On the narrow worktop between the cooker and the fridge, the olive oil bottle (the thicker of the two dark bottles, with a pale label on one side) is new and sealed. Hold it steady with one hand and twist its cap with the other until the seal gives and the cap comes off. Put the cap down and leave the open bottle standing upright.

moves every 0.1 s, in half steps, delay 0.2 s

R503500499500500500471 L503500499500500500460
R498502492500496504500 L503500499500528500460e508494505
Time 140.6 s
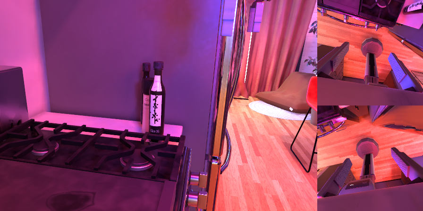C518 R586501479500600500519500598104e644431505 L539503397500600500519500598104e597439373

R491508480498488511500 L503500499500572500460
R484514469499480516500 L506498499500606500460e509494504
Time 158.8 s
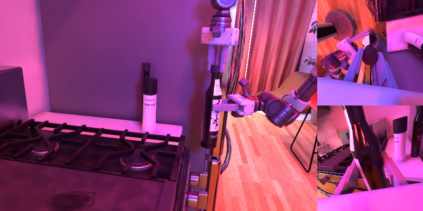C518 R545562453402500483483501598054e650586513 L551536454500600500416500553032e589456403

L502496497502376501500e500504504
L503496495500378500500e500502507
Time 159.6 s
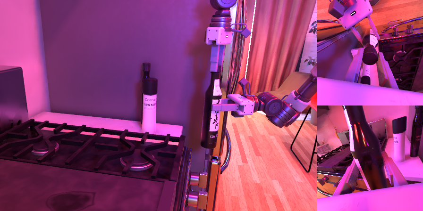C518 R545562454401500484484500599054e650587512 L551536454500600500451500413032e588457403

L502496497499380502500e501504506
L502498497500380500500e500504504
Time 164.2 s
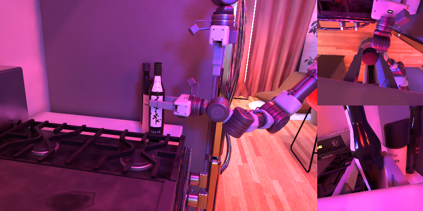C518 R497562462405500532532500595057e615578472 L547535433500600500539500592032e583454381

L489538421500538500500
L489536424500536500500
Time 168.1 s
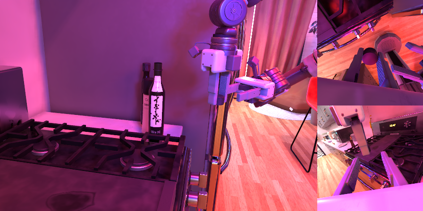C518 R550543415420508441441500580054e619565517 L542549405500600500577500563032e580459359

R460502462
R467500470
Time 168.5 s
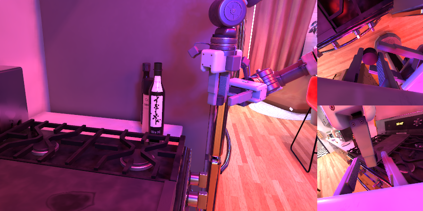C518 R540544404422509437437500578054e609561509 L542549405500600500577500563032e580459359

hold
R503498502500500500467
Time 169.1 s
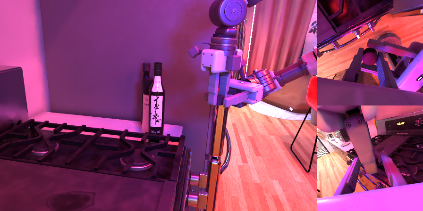C518 R538544402423509437437500578049e607560507 L542549405500600500577500563032e580459359

hold
hold
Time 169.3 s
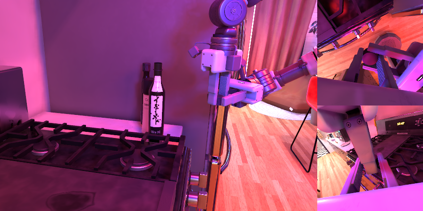C518 R538544402422509438437500578033e607561507 L542549405500600500577500563032e580459359

hold
hold
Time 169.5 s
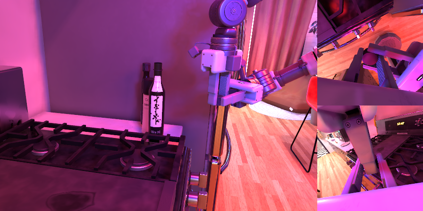C518 R537544402422509438437500578033e607561507 L542549405500600500577500563032e580459359

hold
L502498501500500500516
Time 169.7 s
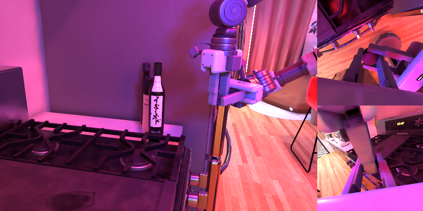C518 R538544402422509438437500578033e607561507 L542549405500600500577500563032e580459359

hold
hold
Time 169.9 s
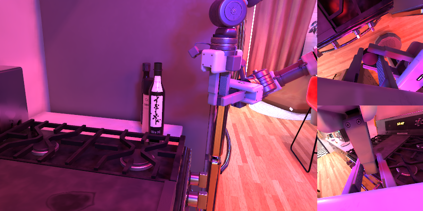C518 R538544402422509438437500578032e607561507 L542549405500600500577500563032e580459359

hold
hold
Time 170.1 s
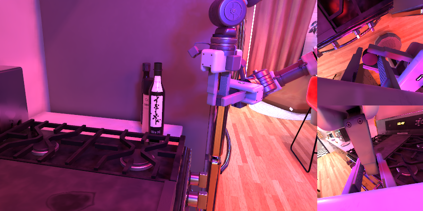C518 R538544402423509437437500578032e607561507 L542549405500600500577500563041e580459359

hold
R502506501 L504482500
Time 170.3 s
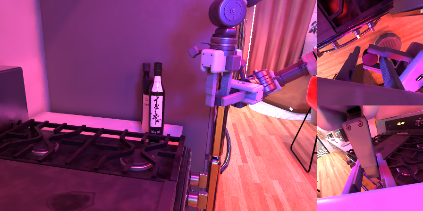C518 R538544402423509437437500578032e607561507 L542549405500600500577500563048e580459359

R501524506 L504452500
R496540521500506500500 L504422498
R488548549500516500500e537534512 L507406493
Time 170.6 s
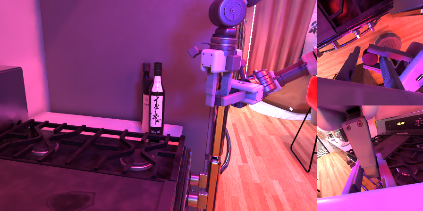C518 R538544402423509437437500578032e608561507 L542549405500600500577500563048e580458359

R479550574499526502500e545538515 L512408477500500500527
R473552594499534502500 L519418455
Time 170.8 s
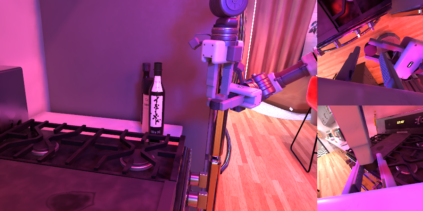C518 R537548403422509438438500578032e610563507 L542542405500600500577500563048e583455359

R470554602500536500500 L522438443
R467552603500538500500 L520454446
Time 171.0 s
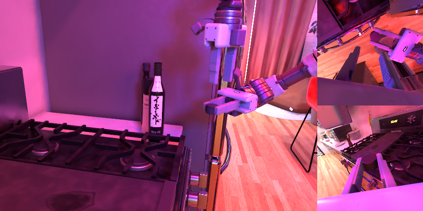C518 R535553410417509444444500583032e614567509 L542532403500600500577500563049e587450359

R466552604500538500500 L513470461
R467552607500538500500e535528497 L506486483
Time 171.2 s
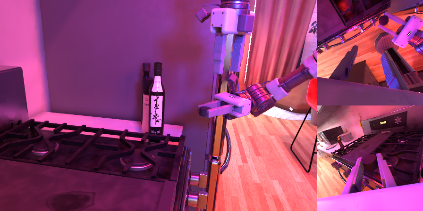C518 R533557417413509452452500588032e620571510 L544527400500600500577500563059e591447355

R470554609500538500500e529522495 L504496498
R471552608500538500500
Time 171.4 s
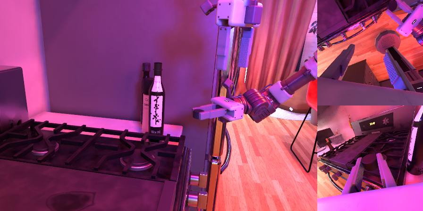C518 R530563427408509463463500593032e624575510 L546523394500600501577500563075e593445352

R473552606500538500500
R474550604501536503500
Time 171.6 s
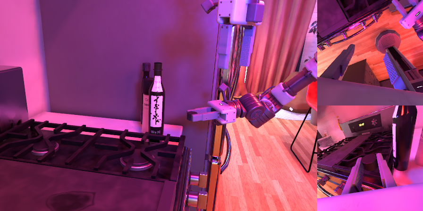C518 R526569440403509478478500597032e628577510 L546522393500600500577500563075e593445352

R474550604502538501500
R474552607500538500500e501512479
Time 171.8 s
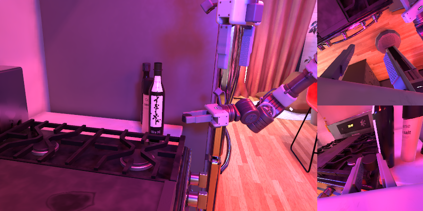C518 R523575451401509490490500599032e630579509 L546522393500600500577500563075e593445352

R473554597498534499500e493508477
R470558580500526500500e491506477
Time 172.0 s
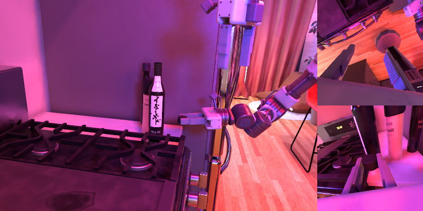C518 R521579459400509499499500600032e632581507 L546522393500600500577500563075e593445352

R473558554500518500500e490506472
R480552528e490504475
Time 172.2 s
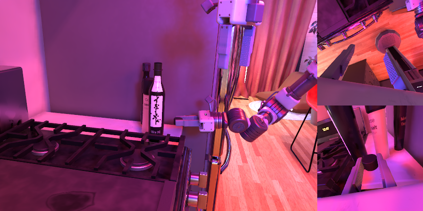C518 R517586471401509514514500599032e632582505 L546522393500600500577500563075e593445352

R490544508e494504480
R497532501e497504486
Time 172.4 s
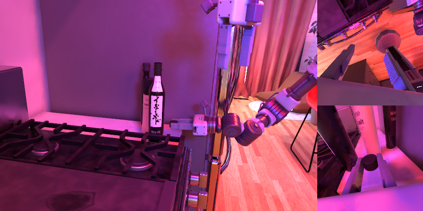C518 R514592478403509521521499598032e631583503 L546522393500600500577500563075e593445352

R501520498e497504491
hold
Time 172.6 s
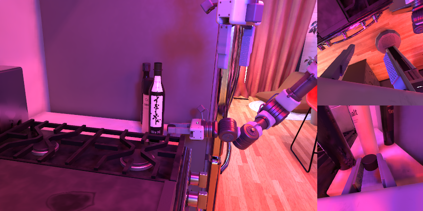C518 R513595479403509522522499598032e631583501 L546522393500600500577500563075e593445352

R503500499500500500513
hold
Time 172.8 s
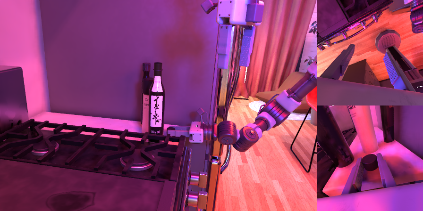C518 R512599479403509522522500598032e631584500 L546522393500600500577500563075e593445352

hold
hold
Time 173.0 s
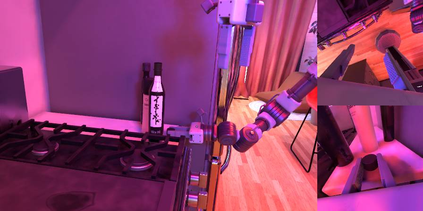C518 R512599479403509522522500598032e631584500 L546522393500600500577500563075e593445352

hold
hold
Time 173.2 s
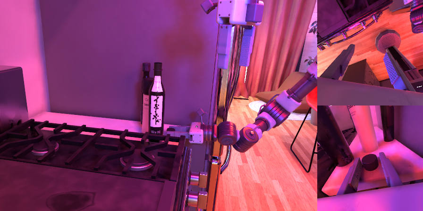C518 R513599479403509522522500598045e631584500 L546522393500600500577500563075e593445352

R528490494
R554480487
R574462476
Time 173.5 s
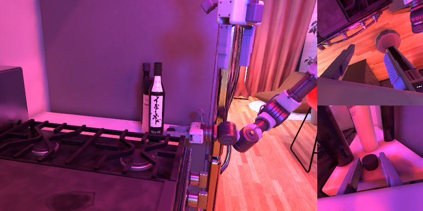C518 R513599479403509522522500598046e631584500 L546522393500600500577500563075e593445352

R577444469499500502530
R575432460e520512491
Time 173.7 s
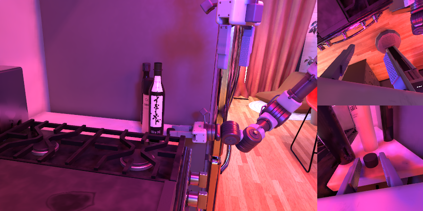C518 R517598477403509522522499598046e634585501 L546522393500600500577500563075e593445352

R569428459
R557436463e514516466
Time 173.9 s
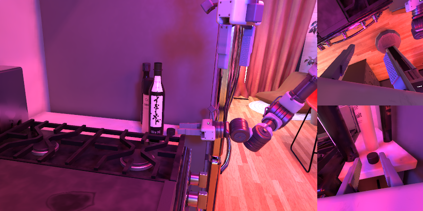C518 R524593475403509522522500598046e637586502 L546522393500600500577500563075e593445352

R543450473e520522458
R524470485e514516466
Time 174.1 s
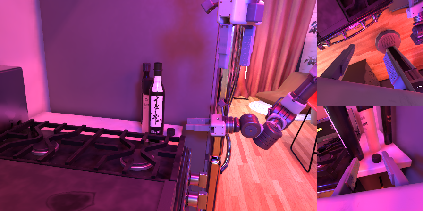C518 R530588471403509521522500598057e639588501 L546522393500600500577500563075e593445352

R510486495e505506484
hold
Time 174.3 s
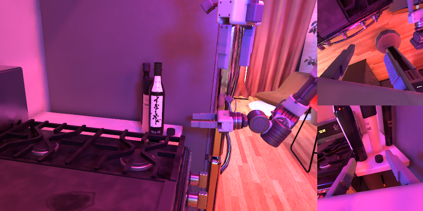C518 R536581467403509522522500598076e641590497 L546522393500600500577500563075e593445352

hold
hold
